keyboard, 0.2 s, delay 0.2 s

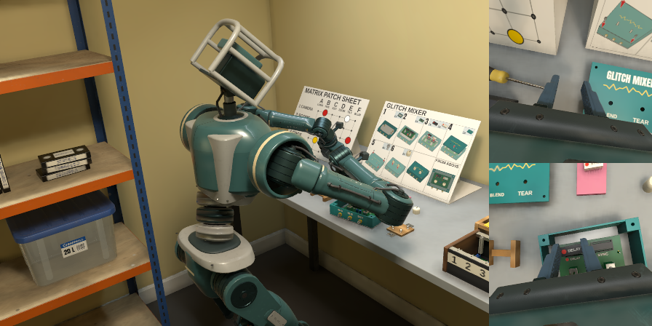R 323 777 1560, 33 87 36, 72 1 -70, 35. L 314 768 1860, 37 86 35, 54 11 -84, 40. Base. Camera 828, -3 37 93, 100 9 0

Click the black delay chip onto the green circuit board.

R> x35
